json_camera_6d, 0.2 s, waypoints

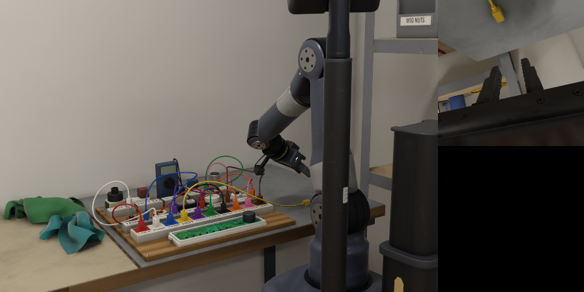R 261 77 1599, 65 49 58, -55 -23 80, 34. Base. Camera 547, -3 -98 -22
{"arm": {"position": [0.261, 0.077, 1.599], "rotation": [-0.528, 0.840, -0.125, -0.552, -0.228, 0.802], "gripper": 0.034}, "base": [0.000, 0.000, 0.000]}

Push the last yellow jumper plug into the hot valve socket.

{"arm": {"position": [0.270, 0.119, 1.615], "rotation": [-0.436, 0.889, -0.142, -0.604, -0.172, 0.778], "gripper": 0.034}, "base": [0.000, 0.000, 0.000]}
